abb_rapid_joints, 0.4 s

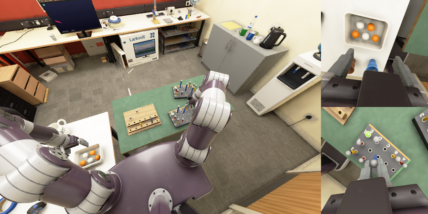R joints 45 24 61 61 30 39 -119, 392 -423 969, 21 24 -95, 75 -66 -1, 17. L joints 33 33 21 107 0 19 -33, 360 383 991, 0 0 -100, 0 -100 0, 94. Torso joints 841. Base. Camera 7 -28 1704, 51 -21 -83, -38 -92 0
T_ROB_R: MoveAbsJ [45.4,24.3,60.8,61.2,30.1,39.4,-118.8], vmax, fine, tool0;
T_ROB_R: g_MoveTo 17.1;
T_ROB_L: MoveAbsJ [33.0,33.5,21.2,106.5,0.1,18.8,-33.1], vmax, fine, tool0;
T_ROB_L: g_MoveTo 94.0;
Set_torso [840.8];
Set_base [0.0,0.0,0.0];

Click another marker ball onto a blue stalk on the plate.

T_ROB_R: MoveAbsJ [47.3,32.0,60.8,55.8,31.7,37.7,-122.7], vmax, fine, tool0;
T_ROB_R: g_MoveTo 0.1;
T_ROB_L: MoveAbsJ [33.0,33.4,21.3,106.6,0.0,18.8,-33.1], vmax, fine, tool0;
Set_base [0.1,0.0,0.0];
